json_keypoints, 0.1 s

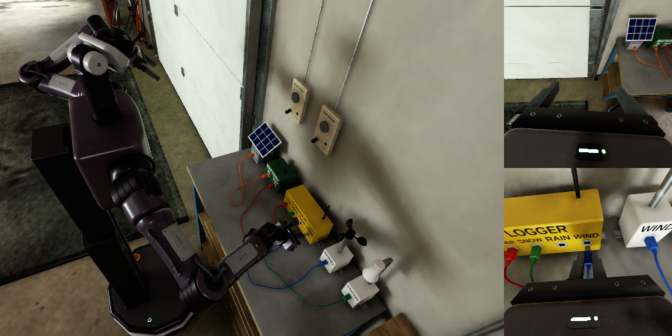R 597 -344 892, 79 0 -62, 1 -100 0, 15. L 272 503 1232, 63 -3 -77, -10 -99 -4, 110. Base. Camera 99 -764 1909, 34 60 -73, 90 -43 7
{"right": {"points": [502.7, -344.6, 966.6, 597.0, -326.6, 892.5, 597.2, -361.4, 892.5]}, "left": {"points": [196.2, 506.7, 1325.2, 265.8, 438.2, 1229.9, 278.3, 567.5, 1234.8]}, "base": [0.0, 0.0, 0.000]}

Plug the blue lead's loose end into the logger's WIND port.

{"right": {"points": [509.5, -343.5, 966.2, 603.8, -333.7, 892.0, 603.8, -353.7, 892.0]}, "left": {"points": [196.6, 506.8, 1325.3, 266.1, 438.2, 1230.0, 278.5, 567.5, 1234.6]}, "base": [0.1, 0.1, 0.000]}
